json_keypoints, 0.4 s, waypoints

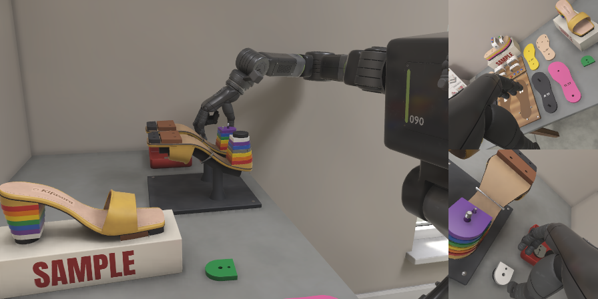R 388 -439 99, 0 0 -100, 99 -12 0, 52, tips 15 13 124, 24 80 125, 7 81 126, -10 40 66, -22 39 60. L 324 264 315, 0 0 -100, -100 0 0, 96, tips 15 12 123, 21 -106 124, 4 -106 125, -13 -107 122, -28 -104 102. Base. Camera 708 534 343, -32 -91 -27, -94 33 1
{"right": {"points": [388.7, -438.5, 219.0, 352.2, -434.4, 99.1, 424.1, -442.8, 98.8], "thumb": [14.8, 13.1, 124.4], "index": [24.1, 80.1, 125.3], "middle": [6.6, 80.9, 125.7], "ring": [-9.9, 39.9, 66.2], "little": [-21.6, 38.9, 59.7]}, "left": {"points": [324.0, 263.7, 435.2, 265.8, 263.7, 315.3, 381.8, 263.7, 315.1], "thumb": [15.1, 12.0, 123.1], "index": [21.1, -105.7, 124.2], "middle": [4.0, -106.2, 125.3], "ring": [-12.5, -106.9, 121.5], "little": [-28.1, -104.4, 102.2]}, "base": [0.0, 0.0, 0.000]}

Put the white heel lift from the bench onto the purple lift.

{"right": {"points": [388.5, -447.0, 141.0, 352.4, -442.3, 21.1, 423.9, -451.5, 20.9], "thumb": [14.8, 12.5, 124.4], "index": [24.1, 79.9, 125.3], "middle": [6.5, 80.6, 125.7], "ring": [-9.9, 39.9, 66.4], "little": [-21.0, 39.7, 59.1]}, "left": {"points": [324.3, 263.8, 435.8, 266.1, 263.7, 315.8, 382.1, 263.8, 315.7]}, "base": [-0.1, 0.0, 0.000]}
